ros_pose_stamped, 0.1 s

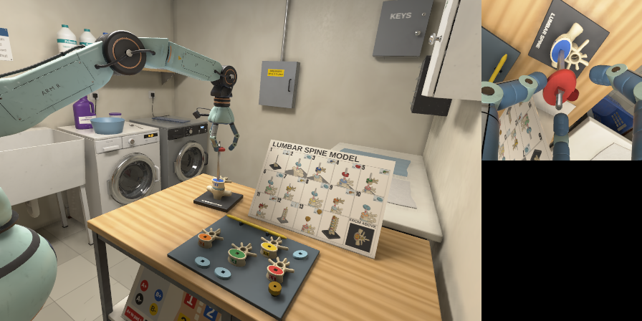R 607 -255 1073, -1 0 -100, 100 -4 -1, 54, tips 0 -26 147, 34 19 146, -35 19 146. Base. Camera -236 -671 1314, 89 35 -30, 38 -92 6
pose: {position: {x: 0.6068, y: -0.2551, z: 1.0727}, orientation: {x: -0.722, y: -0.692, z: 0.004, w: 0.004}}
gripper: {position: 0.0538}
thumb: {thumb_x: 0.0000, thumb_y: -0.0256, thumb_z: 0.1469}
index: {index_x: 0.0345, index_y: 0.0195, index_z: 0.1460}
middle: {middle_x: -0.0346, middle_y: 0.0191, middle_z: 0.1460}
base: {forward: 0.0000, left: 0.0000, turn_left: 0.000}

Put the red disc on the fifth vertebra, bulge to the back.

pose: {position: {x: 0.6071, y: -0.2551, z: 1.0702}, orientation: {x: -0.722, y: -0.692, z: -0.004, w: -0.004}}
gripper: {position: 0.0556}
thumb: {thumb_x: 0.0000, thumb_y: -0.0241, thumb_z: 0.1464}
index: {index_x: 0.0364, index_y: 0.0208, index_z: 0.1459}
middle: {middle_x: -0.0366, middle_y: 0.0204, middle_z: 0.1460}
